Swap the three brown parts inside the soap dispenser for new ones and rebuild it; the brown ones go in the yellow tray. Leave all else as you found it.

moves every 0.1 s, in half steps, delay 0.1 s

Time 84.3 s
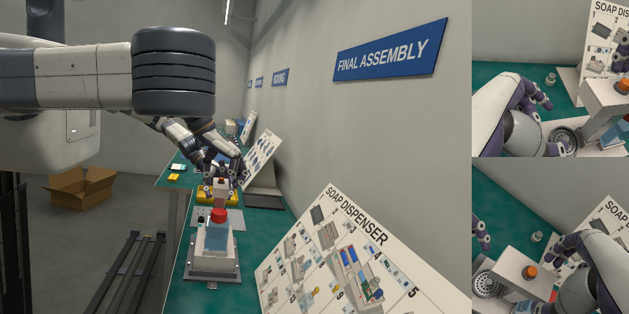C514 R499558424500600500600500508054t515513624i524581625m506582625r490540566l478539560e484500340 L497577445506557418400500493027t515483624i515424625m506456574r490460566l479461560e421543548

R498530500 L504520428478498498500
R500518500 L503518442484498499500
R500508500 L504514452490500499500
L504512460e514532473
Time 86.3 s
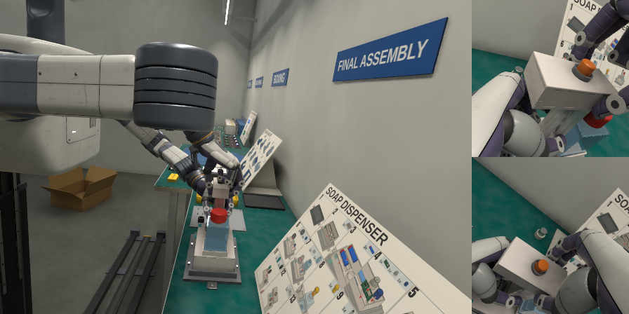C514 R499563424500600500600500508036t515522624i524572625m506572625r490540559l479540554e484502340 L499582426507544410400500492014t515475624i516435625m506456574r490460566l478461560e424560536

Rt503529490i498485496m500486495r500501498l500501498 Lt504461483i506535482r500500497l501500497
Rt502526492i498486497m500487496l500501498 Lt505459480i507538479m500500497r500500497
Rt502524494i498487497m499489497 Lt505459480i507539478m500500497r500500497l501499497
Rt502524494r499501499l500501499 Lm500500497r500500497
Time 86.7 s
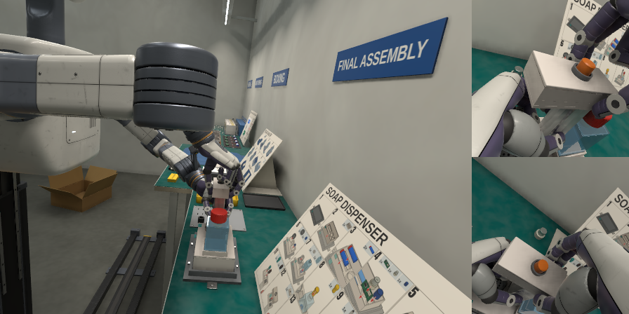C514 R499563424500600500600500508036t515521624i524572625m506573625r490541557l478541552e484502340 L499582426507544410400500493011t515471624i516436625m506456570r490460562l479461556e424560536

Rt502525493 Lm500500497r500500497l501499498
Rt502526493m500488496r500501499 Lm500500497r500500497l500500498
Rt502529491i499485496m500487495r500502499
Rt503532490i498483496m500485495 Lm500500497r500499497l500500498
R500498500t503533489 L502498500
R500494500 L502494500
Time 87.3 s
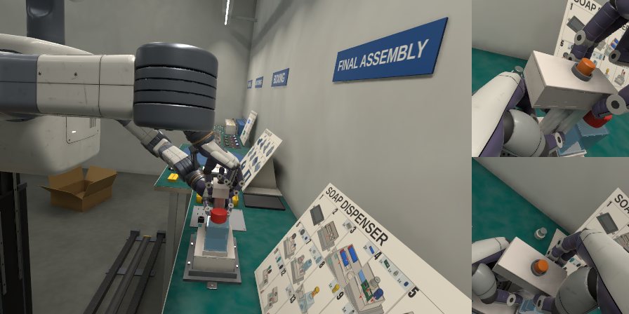C514 R499563424500600500600500508036t515521624i523572625m507572625r490543556l478542551e484502340 L499582426507544410400500493011t515472624i516436625m506456565r490459557l479460552e424560536

R500492500 L502492500m500499498r500499499l500499499
R502490500 L502490500
R500486500t503531490 L500486500
R498488500 L500488500r499499499l500499499
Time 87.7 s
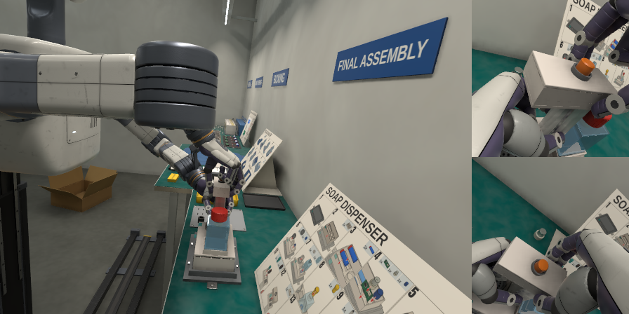C514 R499561424500600500600500508036t515522624i523572626m507572625r490543556l478542551e484501340 L499580426507544410400500492011t515471624i516435625m506455563r490458556l478459551e425559536

R498492500t502529491i499484496m499486496 L498492500
hold
R500498500i499485496
Rt502528491m499487495
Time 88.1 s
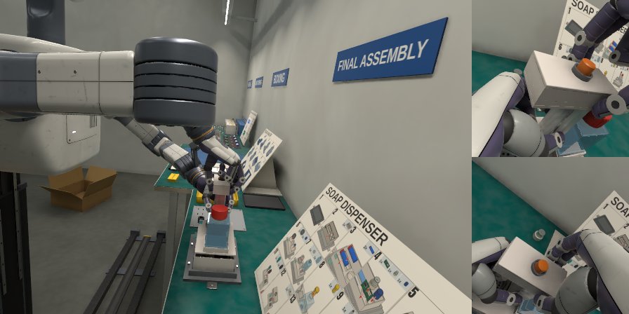C514 R499560424500600500600500508036t515521624i524572625m506572625r490543556l478542551e484501340 L499579426507544410400500492011t515471624i516435625m506455563r490457556l478458551e425559536

Rt502528492
Rm500487496 L500500500t504469488i505531486
Lt501489497i501511497
Lt500501500i500499500
Lt500503500i500497500
Lt500504500i500495500
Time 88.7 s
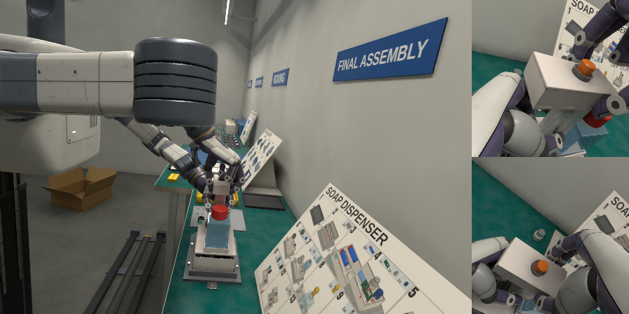C514 R499561424500600500600500508036t515521624i524572625m507572625r490543556l478542551e484501340 L499579426507544410400500493014t515474624i515434625m506455563r490457556l478458551e425559536

Lt500511500i500488500m500501505r500500503l500502504
Li500491500m500502507r500501503l500501503
Lt501505500i500496500m500502507r500502507l501502506
L500498504m500500506r500501504l501500503
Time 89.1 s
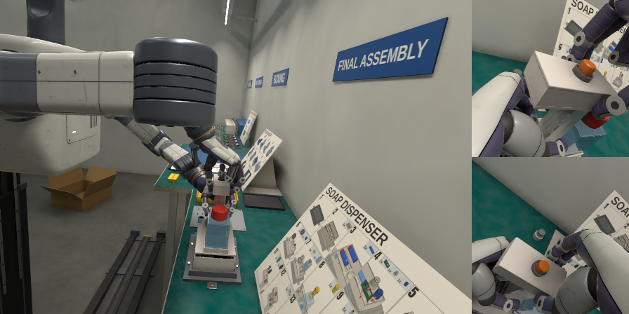C514 R499561424500600500600500508036t515521624i524572625m507573625r490543556l478542551e484501340 L499579426507544410400500493029t515484624i515423625m506457569r490458559l478460554e425559536

L498488526504500500500t500499500m500499504l500500503
L496476550510500501500r500500502l500500502
L496468572514500501500m500500501
R500496500t504527492i498486497 L493466580518500502500m500500501r500500502
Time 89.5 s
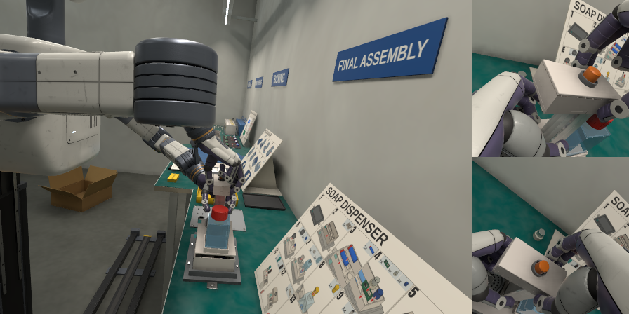C514 R499561424500600500600500508036t515521624i524572625m507573625r490543556l478542551e484501340 L498576435507549413400500492028t515483624i515424625m506457574r490459564l478460558e423550543

R500486500 L493470584524500502500r500500502l501500501
R500476500 L495472584528500502500
R498470500t503528491 L495478574526500502500e479418536
R498468498 L495482558520502502500
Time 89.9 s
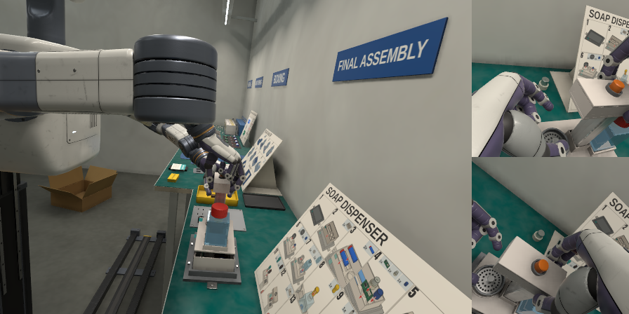C514 R499558424500600500600500508036t516521624i524572626m507572625r490543556l478542551e483499339 L497571450506561421400500492028t515483624i515424625m506456574r490459565l479460559e419533552

R500468498 L497492534512502501500
R500470500 L499498514
R500482500
R500490500 L500500500
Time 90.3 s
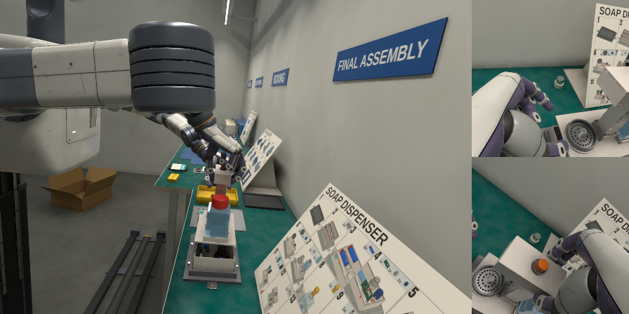C514 R499552424500600500600500508036t516522624i524573626m507573626r490543556l478542551e483496339 L497570456505567426400500493028t515483624i515424625m506456574r490459565l479460559e417529554

R500496500
hold
Rt501528492i499484496
hold
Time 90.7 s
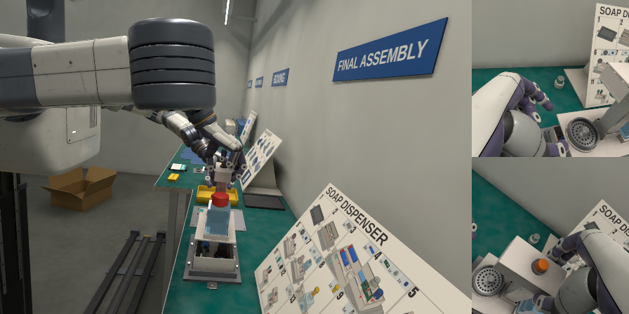C514 R499552424500600500600500508036t516522624i524573626m507573626r490543556l478542551e483496339 L497570456505567426400500493028t515483624i515424625m506456574r490459565l479460559e417529554

hold
L502500500
Rt502527492i498486496
hold
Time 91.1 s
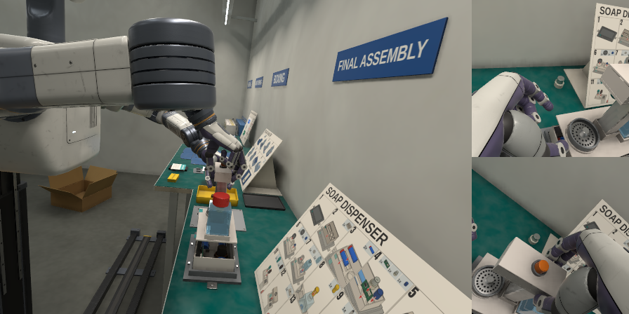C514 R499552424500600500600500508036t515521624i524572625m507573626r490543556l478542551e483496339 L497570456505567426400500493028t515483624i515424625m506456574r490459565l479460559e418529554

hold
hold
Rt503529491
R501498492 L501502494502502498500t500495500i500504500
